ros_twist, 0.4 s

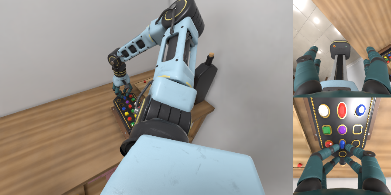R 313 -564 83, 4 -4 -100, 74 67 0, 12, tips 18 -14 131, 19 14 131, -19 14 131, -19 -14 131. L 445 -37 347, 0 0 -100, 0 -100 0, 112, tips 19 66 131, 19 -66 131, -19 -66 131, -19 66 131. Base. Head -77 44. Camera 71 -82 564, 15 -70 -70, -98 -22 0

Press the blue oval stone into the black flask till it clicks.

right_twist: {linear: {x: 0.000, y: 0.000, z: 0.000}, angular: {x: 0.00, y: 0.00, z: 0.00}}
right_gripper: {position: 0.001}
right_thumb: {thumb_x: 0.000, thumb_y: 0.009, thumb_z: 0.000}
right_index: {index_x: 0.000, index_y: -0.008, index_z: 0.000}
right_middle: {middle_x: 0.000, middle_y: -0.010, middle_z: 0.000}
right_ring: {ring_x: 0.000, ring_y: 0.008, ring_z: 0.000}
left_twist: {linear: {x: 0.000, y: 0.000, z: 0.000}, angular: {x: 0.00, y: 0.00, z: 0.00}}
left_gripper: {position: 0.112}
left_thumb: {thumb_x: 0.000, thumb_y: 0.000, thumb_z: 0.000}
left_index: {index_x: 0.000, index_y: 0.000, index_z: 0.000}
left_middle: {middle_x: 0.000, middle_y: 0.000, middle_z: 0.000}
left_ring: {ring_x: 0.000, ring_y: 0.000, ring_z: 0.000}
cmd_vel: {linear: {x: 0.000, y: 0.000}, angular: {z: 0.000}}
head: {pan: 0.00, tilt: 0.00}
